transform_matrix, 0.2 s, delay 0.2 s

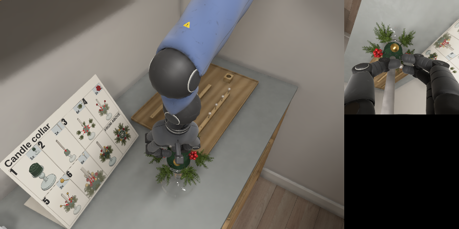R 673 -170 241, 24 -19 -95, 79 61 8, 2, tips 0 -14 159, 15 9 159, -15 12 160. Base. Camera 400 226 898, 38 -57 -73, -83 -56 0
matrix: -0.567 0.789 0.238 0.673 0.770 0.610 -0.187 -0.170 -0.293 0.077 -0.953 0.241; gripper: 0.002; thumb: 0.000 -0.014 0.159; index: 0.015 0.009 0.159; middle: -0.015 0.012 0.160
base: 0.000 0.000 0.000

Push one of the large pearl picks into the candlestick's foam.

matrix: -0.566 0.787 0.243 0.672 0.770 0.611 -0.186 -0.177 -0.295 0.082 -0.952 0.233; gripper: 0.000; thumb: 0.000 -0.011 0.158; middle: -0.015 0.008 0.158
